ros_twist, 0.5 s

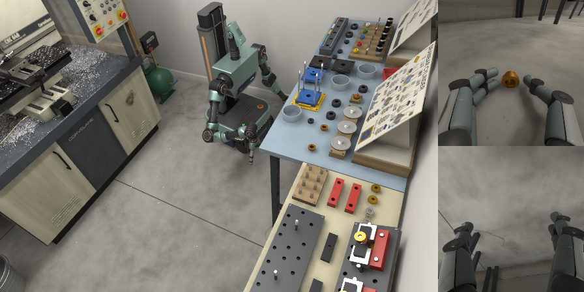R 436 -362 318, 12 2 -99, 0 100 2, 126, tips 0 -75 146, 12 74 147, -12 74 147. L 425 261 23, 70 -64 -31, -68 -74 0, 41, tips 0 30 145, 12 -29 147, -12 -29 147. Base. Camera 1202 -1380 1866, -50 45 -74, 78 61 -15

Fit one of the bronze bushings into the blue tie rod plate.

right_twist: {linear: {x: 0.000, y: 0.000, z: 0.000}, angular: {x: 0.00, y: 0.00, z: 0.00}}
right_gripper: {position: 0.126}
right_thumb: {thumb_x: 0.000, thumb_y: 0.000, thumb_z: 0.000}
right_index: {index_x: 0.000, index_y: 0.000, index_z: 0.000}
right_middle: {middle_x: 0.000, middle_y: 0.000, middle_z: 0.000}
left_twist: {linear: {x: 0.001, y: 0.000, z: 0.000}, angular: {x: 0.00, y: 0.00, z: 0.00}}
left_gripper: {position: 0.032}
left_thumb: {thumb_x: 0.000, thumb_y: -0.015, thumb_z: 0.001}
left_index: {index_x: 0.000, index_y: 0.009, index_z: -0.001}
left_middle: {middle_x: 0.000, middle_y: 0.009, middle_z: 0.000}
cmd_vel: {linear: {x: 0.000, y: 0.000}, angular: {z: 0.000}}
